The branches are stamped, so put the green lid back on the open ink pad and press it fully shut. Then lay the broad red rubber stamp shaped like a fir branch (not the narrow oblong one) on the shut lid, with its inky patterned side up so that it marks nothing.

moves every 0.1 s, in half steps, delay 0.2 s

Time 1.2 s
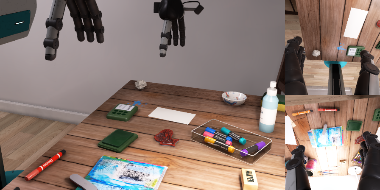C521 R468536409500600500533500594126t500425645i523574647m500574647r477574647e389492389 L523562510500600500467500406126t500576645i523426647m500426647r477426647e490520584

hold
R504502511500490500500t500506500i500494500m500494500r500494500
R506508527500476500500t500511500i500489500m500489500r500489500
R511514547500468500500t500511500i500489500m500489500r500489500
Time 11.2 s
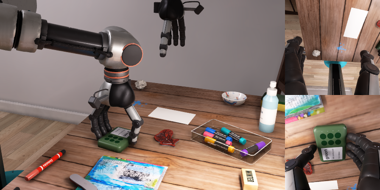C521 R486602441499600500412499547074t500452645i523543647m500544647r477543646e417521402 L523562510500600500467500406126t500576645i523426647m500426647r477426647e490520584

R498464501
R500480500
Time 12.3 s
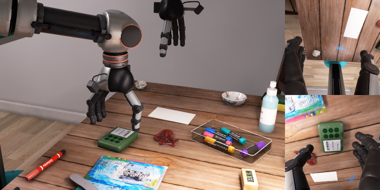C521 R486593441500600500412500547101t500441646i523570646m500560648r477570646e416517401 L523562510500600500467500406126t500576645i523426647m500426647r477426647e490520584

Rt500491499i500518489r500518489
Rt500494498i500508494r500508494
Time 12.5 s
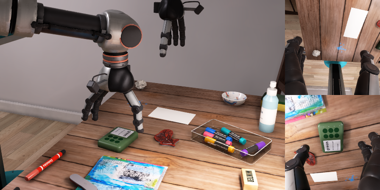C521 R486593441500600500412500547125t500430646i523595635m500572647r477595635e416517401 L523562510500600500467500406126t500576645i523426647m500426647r477426647e490520584

Rt500497499
R502500499t500500499m500497500
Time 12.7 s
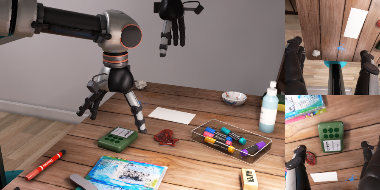C521 R486593441500600500412500547126t500427646i523599632m500574647r477601631e416517401 L523562510500600500467500406126t500576645i523426647m500426647r477426647e490520584

R507494502t500507500m500491500
R514488504500502500500t500511500m500488500
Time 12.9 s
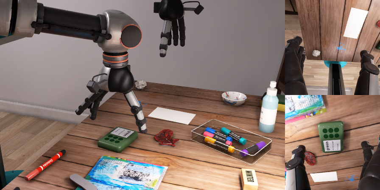C521 R486593441500600500412500547126t500425645i523603629m500574647r477603629e416517401 L523562510500600500467500406126t500576645i523426647m500426647r477426647e490520584

R525486507t500511499m500489499
R537490510t500509499m500490499
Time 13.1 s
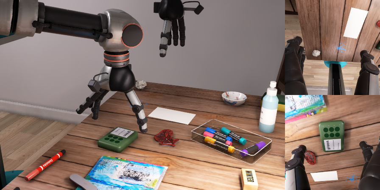C521 R487593441500600500412500547121t500429646i523603629m500568647r477603629e416517401 L523562510500600500467500406126t500576645i523426647m500426647r477426647e490520584

R544494513500502500500t500507500m500489500
R550500514t500506500m500488500
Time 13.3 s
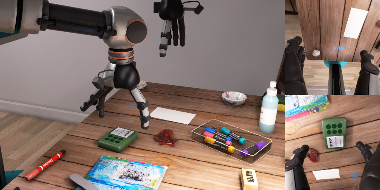C521 R490591442500600500412500548107t500436645i523603629m500561647r477603629e418517403 L523562510500600500467500406126t500576645i523426647m500426647r477426647e490520584

R555504514499502498500t500506500m500487500
R555508514499502498500t500507499m500488496
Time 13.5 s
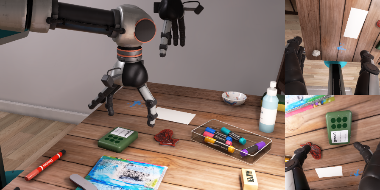C521 R496591444499600500413499549097t500440645i523603629m500555647r477603629e422517406 L523562510500600500467500406126t500576645i523426647m500426647r477426647e490520584

R553510515t500508500m500488491
R550514514499502498500t500508500m500487485
